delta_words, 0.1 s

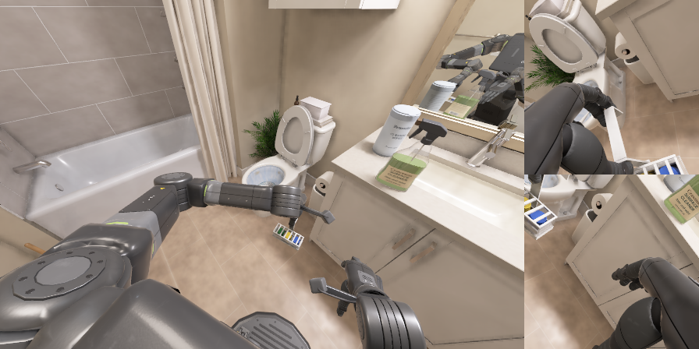R 218 541 132, 0 100 0, 44 0 90, 96, tips 15 -12 123, 21 106 124, 4 106 125, -13 107 122, -28 104 102. L 115 528 343, 0 100 -1, -43 0 -90, 59, tips 15 -9 124, 24 -89 125, 6 -77 125, -10 -43 56, -22 -42 51. Base. Head 26 43. Camera 1449, 0 69 72, 100 0 0

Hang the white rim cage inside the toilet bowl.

R right 1 near 2 tipaway 0 L right 1 up 1 near 2 tipaway 0 close 15t502487499i499515500m500501499r500500500l500500500 B515512495
